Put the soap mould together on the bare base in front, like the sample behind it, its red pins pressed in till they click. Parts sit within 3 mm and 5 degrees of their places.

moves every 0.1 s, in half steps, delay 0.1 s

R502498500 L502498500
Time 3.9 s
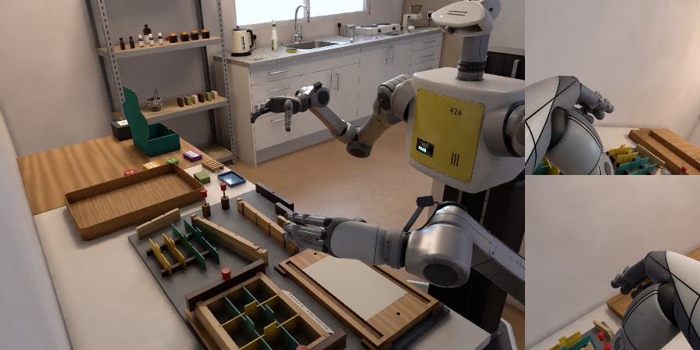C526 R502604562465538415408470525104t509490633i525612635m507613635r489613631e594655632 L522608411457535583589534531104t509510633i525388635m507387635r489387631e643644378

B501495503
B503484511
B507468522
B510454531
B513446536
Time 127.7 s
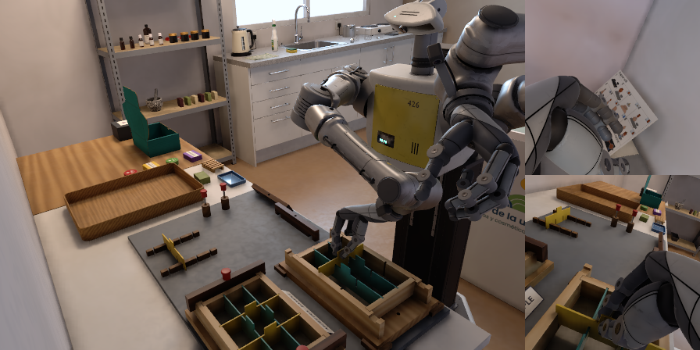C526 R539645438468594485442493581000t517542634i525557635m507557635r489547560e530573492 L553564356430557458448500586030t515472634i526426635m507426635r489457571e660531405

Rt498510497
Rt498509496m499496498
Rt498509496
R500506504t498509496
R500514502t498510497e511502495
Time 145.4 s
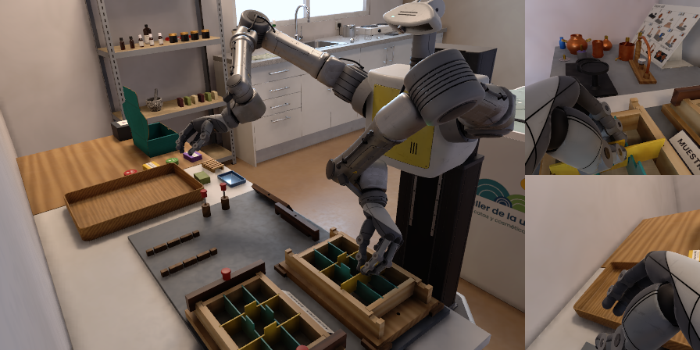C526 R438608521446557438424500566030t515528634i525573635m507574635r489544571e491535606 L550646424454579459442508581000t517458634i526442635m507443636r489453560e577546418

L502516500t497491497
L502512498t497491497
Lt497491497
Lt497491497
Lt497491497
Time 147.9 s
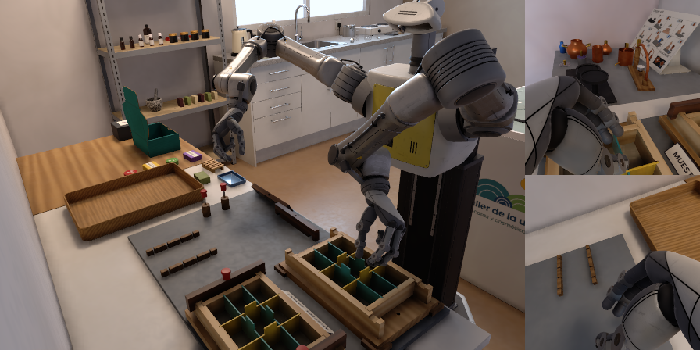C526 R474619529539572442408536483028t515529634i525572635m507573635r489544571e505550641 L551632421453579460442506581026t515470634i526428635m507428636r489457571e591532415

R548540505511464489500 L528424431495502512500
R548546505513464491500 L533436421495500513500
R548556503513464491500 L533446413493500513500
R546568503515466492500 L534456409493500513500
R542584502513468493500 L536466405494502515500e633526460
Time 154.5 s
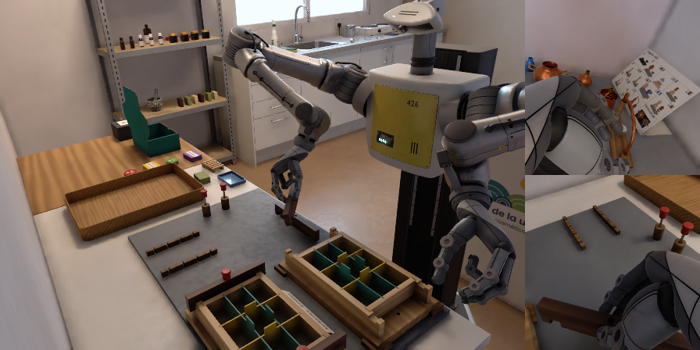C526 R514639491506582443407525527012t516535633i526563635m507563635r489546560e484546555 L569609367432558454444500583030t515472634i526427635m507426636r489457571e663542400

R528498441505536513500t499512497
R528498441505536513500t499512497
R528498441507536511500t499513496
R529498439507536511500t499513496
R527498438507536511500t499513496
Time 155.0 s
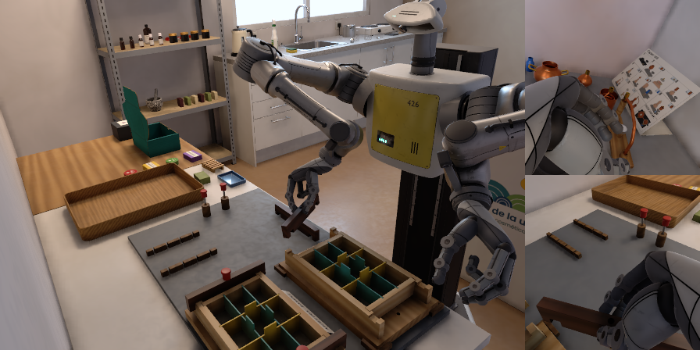C526 R520639475479585451419513557012t516535634i526563635m507563635r489546560e497550524 L569609367432558455444500583030t515472634i526427635m507426636r489457571e663542400

R527500438507536509500t499513496e574508411
R526498440507534509500t499513496e585490419
R524496444507532509500t499513496i498493497e586490427
R519500456505524507500t499513496e566504445
R511510475502514502500t499513496m500495498e538514466
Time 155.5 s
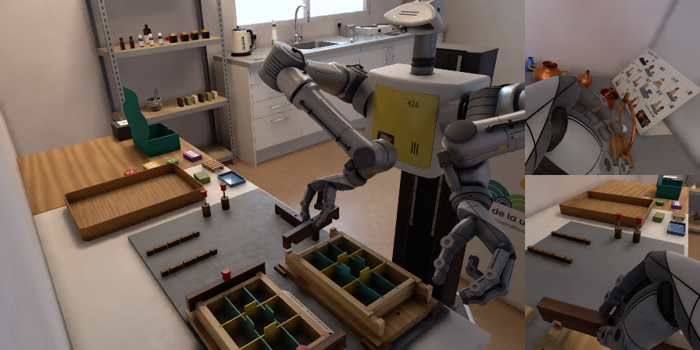C526 R525639460459585467439502579012t516535634i525563635m507563635r489546560e517551505 L569609367432558455444500583030t515472634i526427635m507426636r489457571e663542400

R505512490500506500500t499513496i499493498
R502506500t499513496
Rt499513496
Rt499512496
Rt499512496
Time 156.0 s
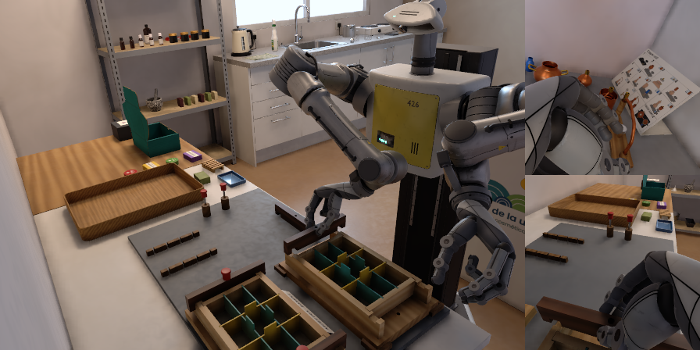C526 R526641458457585469443501582012t516535634i525563635m507563635r489546560e519552503 L569609367432558455444500583030t515472634i526427635m507426636r489457571e663542400

R500498502500500500500t499512496
Rt499512496
R500502504t499512496
R497504506500502500500t499512496
R497504506t498512497
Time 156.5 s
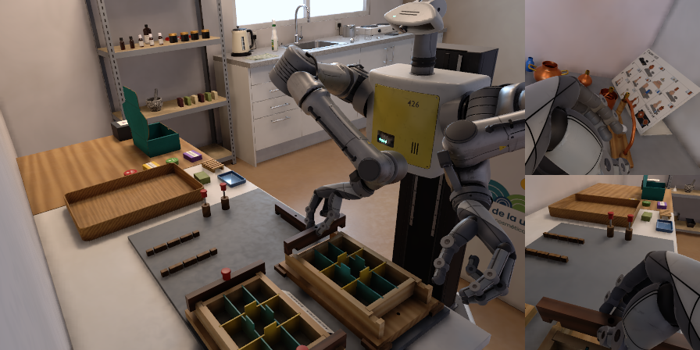C526 R526642458457585469443501582012t516535634i525563635m507563635r489546560e519553503 L569609367432558455444500583030t515472634i526427635m507426636r489457571e663542400

R498504504t498512497
R500506504t498513497
R500508504t498513496
R502510502t498513496
R502510502t498513496
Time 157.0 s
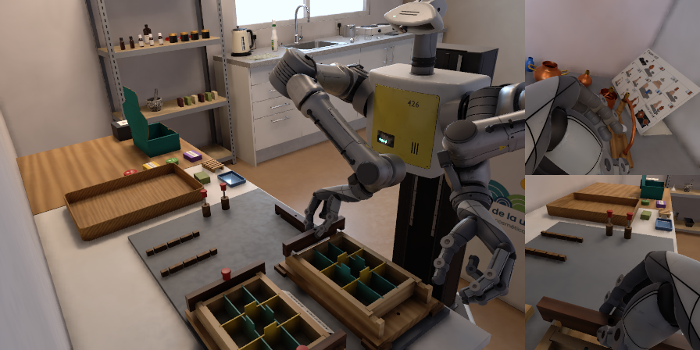C526 R526644458457585470444501583012t516535634i525563635m507563635r489546560e518554502 L569609367432558455444500583030t515472634i526427635m507426636r489457571e663542400

R502510502t498512496
R500510504t498512496
R500512504t498513496
R500510502t498513496
R502506502t498513496
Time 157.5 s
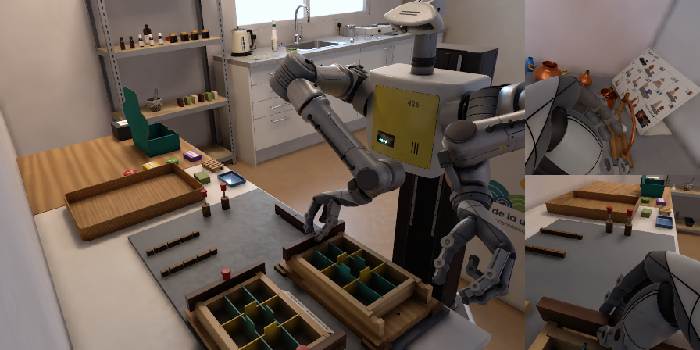C526 R526647458457585470444501583012t516535634i525563635m507563635r489546560e518556502 L569609367432558455444500583030t515472634i526427635m507426636r489457571e663542400

Rt498513496
Rt498513496
Rt498512496
Rt498513496
Rt498513496
R500500504t498513496
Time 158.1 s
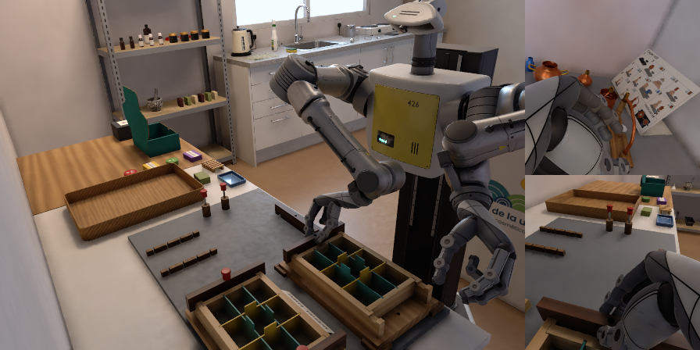C526 R526648458457585470443501582012t516535634i525563635m507563635r489546560e519557501 L569609367432558455444500583030t515472634i526427635m507426636r489457571e663542400

R498500504t498513496
Rt498513496
Rt498513496
Rt498513496
Rt498513496
Rt499506498i499497499m500497499
Rt500501500i500500501m500499500
Rt500499500i500501500m500501500
hold
Ri500501500m500502500
Rt500499500i500502500
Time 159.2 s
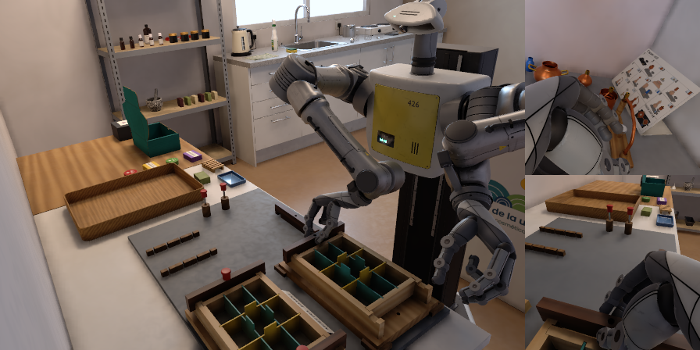C526 R526648458457585470443501583015t516533634i525564636m507564635r489546560e518557502 L569609367432558455444500583030t515472634i526427635m507426636r489457571e662542400

Rt499495500i500505500m500505500r500500501
Rt499492500i500508500m500508500r500498505
Rt499491500i500507500r500499506
Rt499492500r500499506
Rr500499506
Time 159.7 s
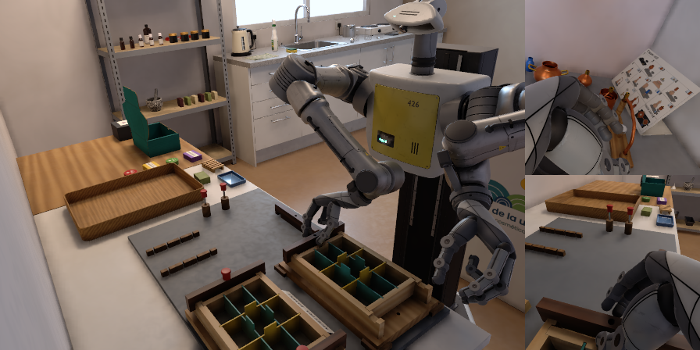C526 R525648458457585470444501583029t515527634i525572636m507573635r489545566e518557502 L569609367432558455444500583030t515472634i526427635m507426636r489457571e662542400

hold
R500484502r500499503 L494498515500504500500t500499500i500501500m500501500
R500458504 L486498539502514498500
R497426506t500503501i500501500 L477496564502522496500
R493402511t500503500i500499500m499499500 L471494587503530494500
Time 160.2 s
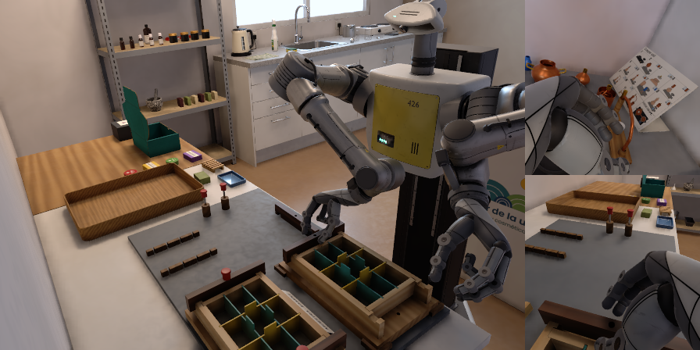C526 R525643458457585470443501582034t514523634i525573636m507573635r489543571e518551504 L567610372430559459449499586028t515472634i526427635m507427636r489457571e662542400

R482394518500500502500t501508499i500496499m499497499r500500498e502414540 L463494599503534492500
R471396527498500504500t500502500i500501500m500501500r500500501e507404549 L461498602503536490500e472478503
R460402536497500506500i500502500r500500501e496414558 L459498602503536490500e463474504
R453408543497500506500e481432568 L459496602503536492500e460474502
R442416550497500506500e472442575 L459496602503536492500e455476503
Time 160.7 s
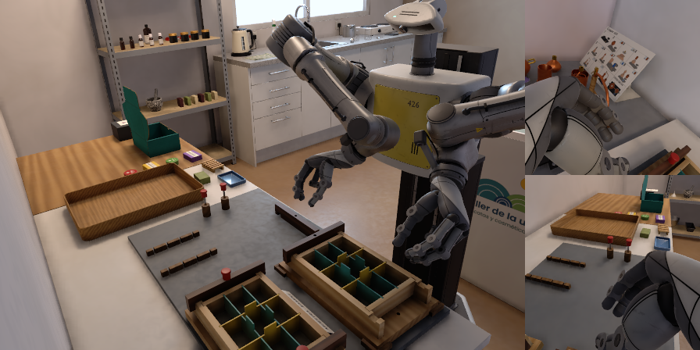C526 R519617464455583468443501582030t515527634i525573635m507574635r489543572e516530518 L557609397426565482476500597028t515471634i526428635m507427636r489457571e654536401

R438424556497500506500 L459496602501538490500e451474505
R433432559497498506500 L459498602501538490500e445472508
R429438563495498508500 L459496602501536492500e438472512
R425446566495500508500 L459498602501536492500e432472515
R424452568495500510500 L459496602499536492500e430472517
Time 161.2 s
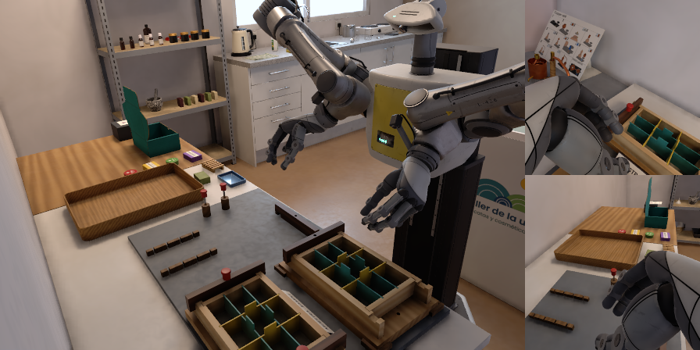C526 R501599478452580464442501581031t515527634i525574635m507574635r489543572e507518542 L547609424429570506508500600028t515471634i526428635m507427636r489457571e639529403

R422458568495500510500 L459498602499536492500e425472520
R420464572495500510500 L459500602499536492500e423476526
R420470572495500508500 L457504602497536492500e419478527
R420476574495498508500 L457508602497536492500e414484531
R418480574495498510500 L457516602497536492500e410490533
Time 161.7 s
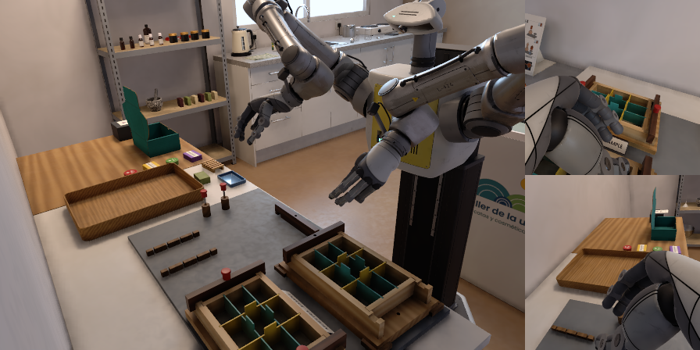C526 R480589495447575460441501581031t515527634i525574635m507574635r489543572e501515568 L536610450440576525539500592028t515471634i526428635m507427636r489457571e617522411

R416484573495500510500 L459522600497536494500e408498534
R418488574495500510500 L460530596497534494500e406506536
R418492574495500508500 L462536594497534494500e405514540
R418496574495498510500e483540599 L462544592495532493500e403524540
R418498574493498509500e488544595 L464552589494530495500e403534540
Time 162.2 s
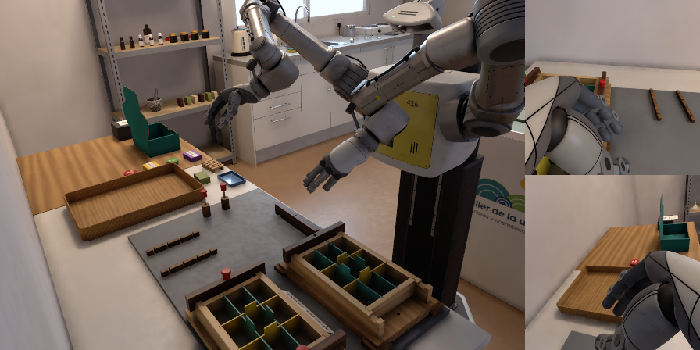C526 R458586514443569456440500580031t515527634i525574635m507574635r489543572e497521595 L526618476455581538565500576028t515471634i526428635m507427636r489457571e593523421

R416500573493500509500 L465562583496528498500e403548538
R416498571493500509500 L468572575496526498500e408556536
R418498572495500510500 L473582563496524498500e414568533
R420498572495498510500 L478592552496520498500e421580528
R422498568495498508500 L486588537498512500500e434582517
